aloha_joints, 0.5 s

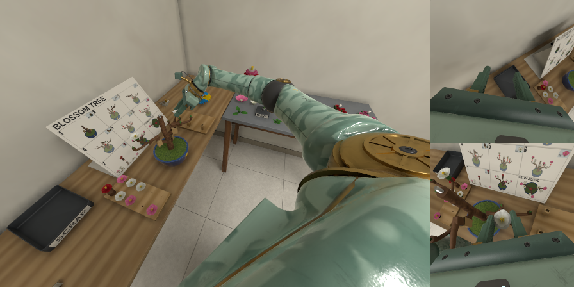R joints 82 43 -75 58 -84 69 -79, 671 -268 200, 34 61 -71, 87 -49 0, 33. L joints 68 69 -41 94 -123 73 -17, 614 429 341, 71 -19 -67, -26 -97 0, 50. Torso joints 298. Base. Head -40 48. Camera 142 -51 592, 51 -43 -75, -64 -77 0
[1.181, 1.206, -0.718, 1.637, -2.152, 1.279, -0.291, 0.45, 1.429, 0.752, -1.305, 1.005, -1.461, 1.202, -1.372, 0.30, 0.298, 0.000, 0.000, 0.000, -0.699, 0.842]

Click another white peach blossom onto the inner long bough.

[1.181, 1.206, -0.718, 1.638, -2.153, 1.280, -0.290, 0.45, 1.431, 0.674, -1.310, 0.946, -1.473, 1.178, -1.353, 0.29, 0.298, 0.000, 0.000, 0.000, -0.699, 0.842]
